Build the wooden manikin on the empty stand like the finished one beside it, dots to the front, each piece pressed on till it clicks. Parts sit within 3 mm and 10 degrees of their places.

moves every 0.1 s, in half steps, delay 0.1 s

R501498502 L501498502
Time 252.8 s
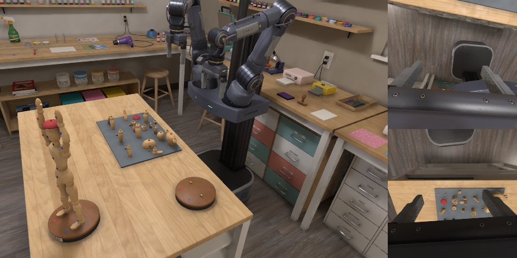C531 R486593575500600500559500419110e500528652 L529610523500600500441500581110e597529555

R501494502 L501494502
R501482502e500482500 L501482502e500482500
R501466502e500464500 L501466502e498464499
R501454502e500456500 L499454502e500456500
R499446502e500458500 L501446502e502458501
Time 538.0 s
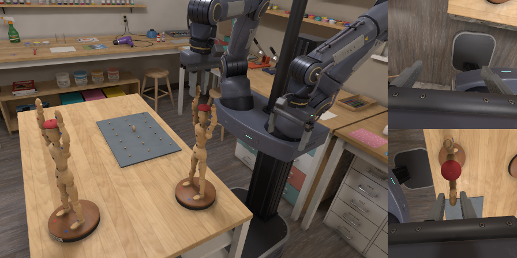C531 R510577440500600500414500448027e554517505 L583609433500600500442500581110e644509459

hold
hold
hold
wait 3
R501496502
R501494502
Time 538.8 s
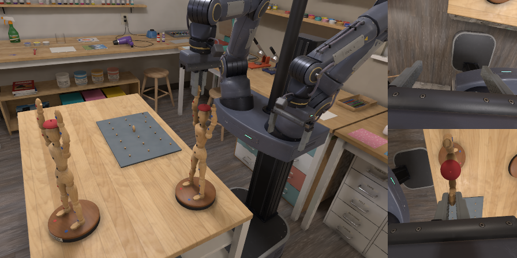C531 R510577440500600500414500448012e553517505 L583609433500600500442500581110e644509459

hold
R501494504
hold
hold
R501494502498500499517
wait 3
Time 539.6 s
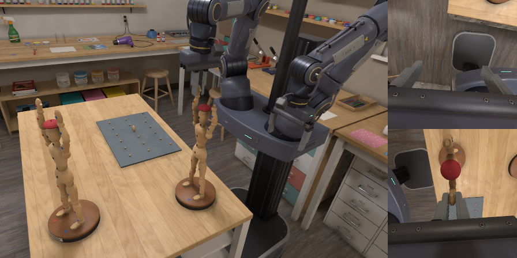C531 R510576440501600500414500448012e553517505 L583609433500600500442500581110e645510459

hold
hold
R499500504
hold
hold
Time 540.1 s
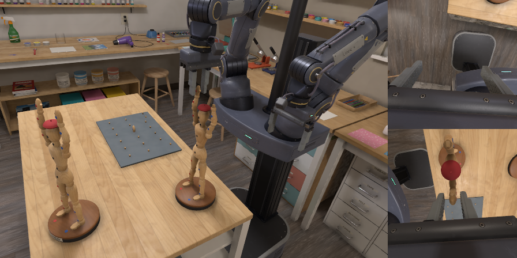C531 R510576440500600500414500448029e553517505 L583609433500600500442500581110e644509459

hold
R501488504499500502503
R500476506
R492464514500500500500
R480462528
R463484552
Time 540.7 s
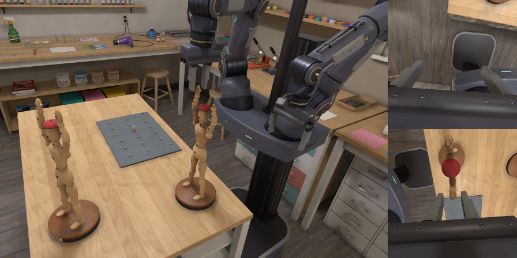C531 R509571441500600500414500448032e553516506 L583609433500600500442500581110e644509459

R449510573
R442528581
R440536581
R441540577e484488529
R443542578
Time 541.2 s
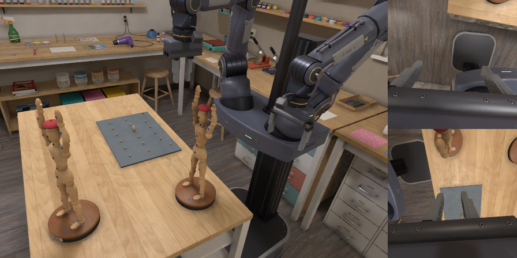C531 R495575458500600499414500448032e548510516 L583609433500600500442500581110e644509459

R443546579
R443546578
R444546574
R444550576
R446552574
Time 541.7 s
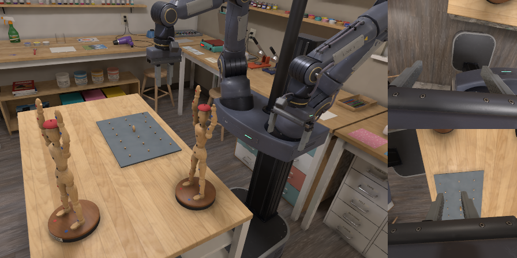C531 R479587479500600499414500448032e541508523 L583609433500600500442500581110e644510459

R446552574
R447552572
R446556574
R449558571
R449562571
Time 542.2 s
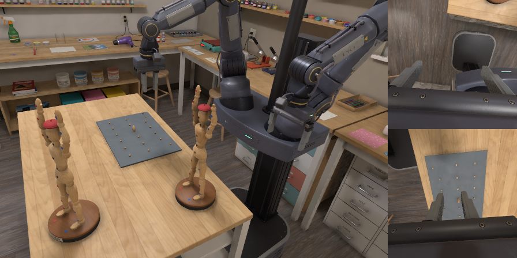C531 R464603499500600499414500448032e529510525 L583609433500600500442500581110e644510459

R450562567
R453564566
R456568562
R456574560
R460578555
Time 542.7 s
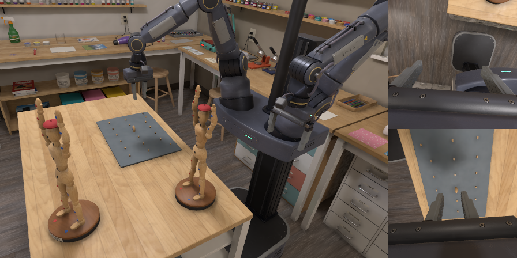C531 R450621517500600500414500448032e513517525 L583609433500600500442500581110e644510459

R464580548e437548495
R473576536
R485570525
R492550512
R498534506
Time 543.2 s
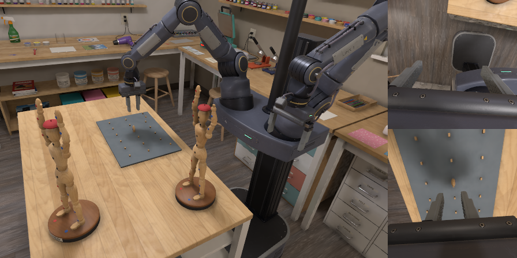C531 R441642528500600500415500448032e497529525 L583609433500600500442500581110e645510459

R501518502
hold
hold
hold
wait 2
R503498497
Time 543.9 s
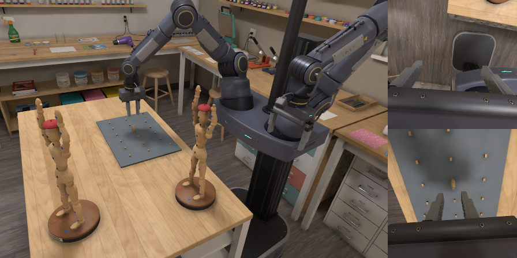C531 R441647529500600500414500448032e495532525 L583609433500600500442500581110e645510459

hold
hold
hold
R499510502
R499524502
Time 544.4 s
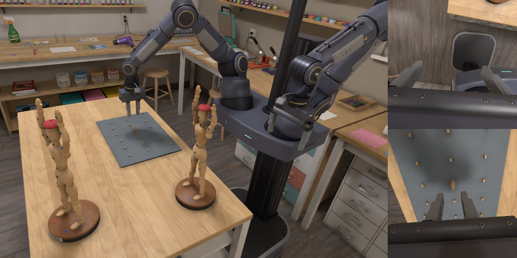C531 R441648528500600500414500448032e495532524 L583609433500600500442500581110e645510459

R499544502
R499560502
R499570502
R499568502
R502552501
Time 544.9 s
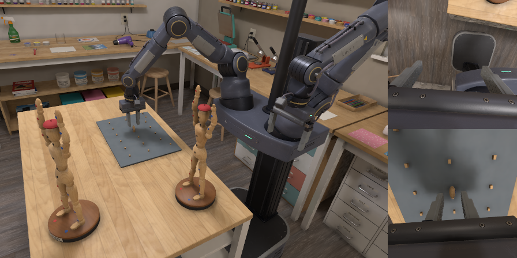C531 R440663528500600500414500448032e488541523 L583609433500600500442500581110e645510459

R504536501
R502514501
hold
R500498500
hold
R502498501502500501468
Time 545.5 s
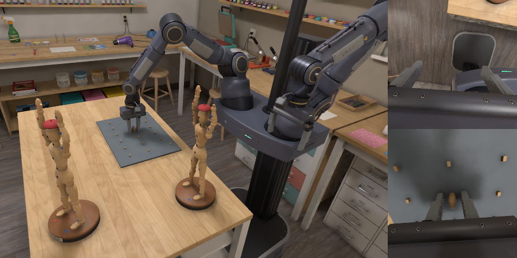C531 R441669528500600500414500448032e485546523 L583609433500600500442500581110e645510459

hold
R502498501500500500500
hold
hold
hold
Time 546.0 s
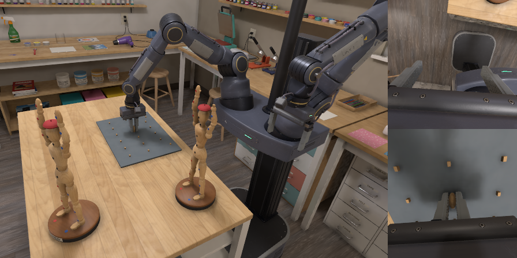C531 R441669528500600500414500448012e485546522 L583609433500600500442500581110e645510459

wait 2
R501488502
R501474502
R504454501
R511436499
R526420497
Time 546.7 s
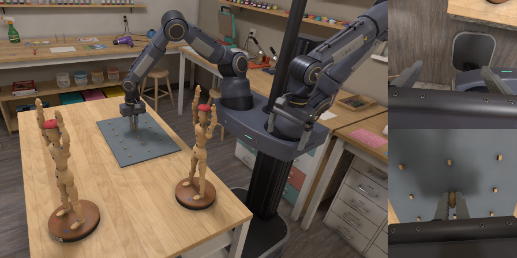C531 R441664528500600500414500448012e487542523 L583609433500600500442500581110e645510459

R542410491
R556412486
R567418483
R572424479
R574428473
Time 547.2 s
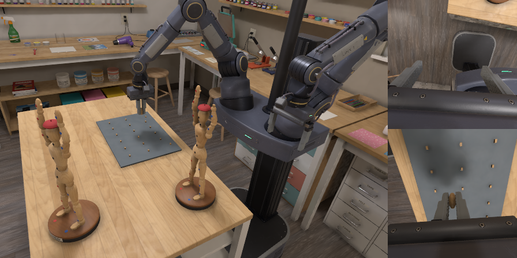C531 R453641525500600500414500448012e504523525 L583609433500600500442500581110e644510459

R576430467
R577432463
R577436461e587462514
R574438456e585468515
R574438452e581474523
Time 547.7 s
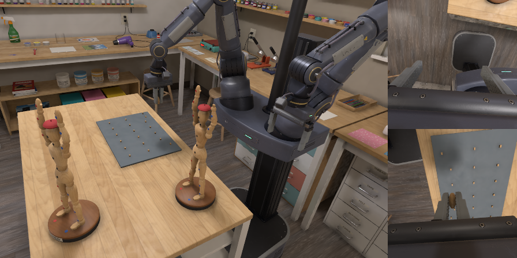C531 R473622516500600500414500448012e528509529 L583609433500600500442500581110e644509459

R573438448e576480525
R569440445
R567442440
R566442433
R561444432
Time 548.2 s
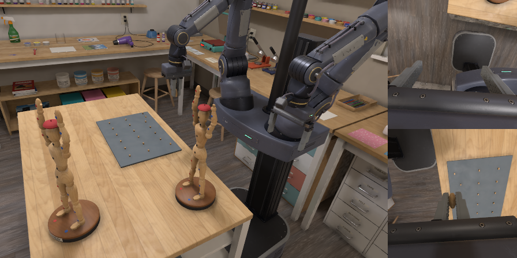C531 R493606501500600500414500448012e549504535 L583609433500600500442500581110e644510459

R557446429
R554448426
R551448421
R547450420
R542452418
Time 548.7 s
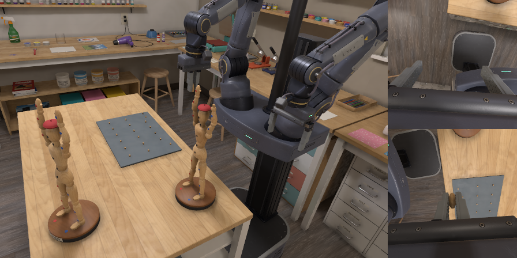C531 R508591480500600501414500448012e560505532 L583609433500600500442500581110e644510459

R537452413
R531456411
R528458408
R522460406
R519460403
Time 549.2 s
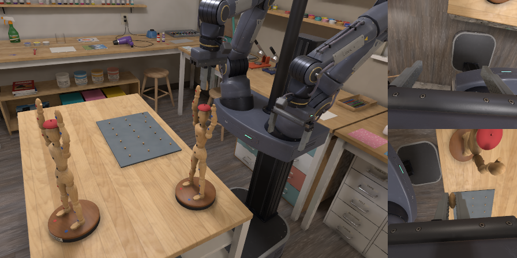C531 R518578456500600501414500448012e563510519 L583609433500600500442500581110e644510459

R512466404
R505470406
R500480417
R497488429
R496500453
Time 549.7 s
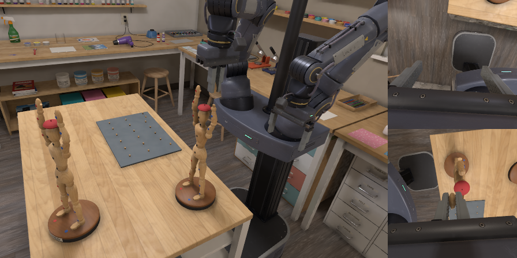C531 R521570429500600501414501448012e557522498 L583609433500600500442500581110e645510459

R497508474
R500504492
R500500500
hold
hold
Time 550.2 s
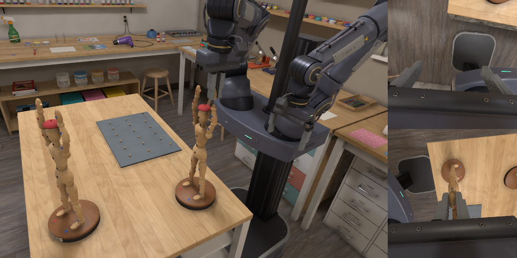C531 R520571422500600500414500448012e552528492 L583609433500600500442500581110e645510459

hold
hold
R498498506
hold
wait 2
R504502501
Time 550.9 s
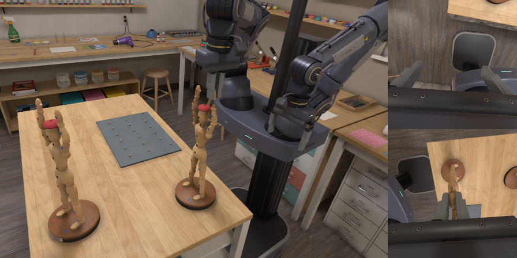C531 R520571422500600500414500448012e552528492 L583609433500600500442500581110e644510459

R505504497499500502500
R505508497
R502508499
R502508501502500501500
R501506502
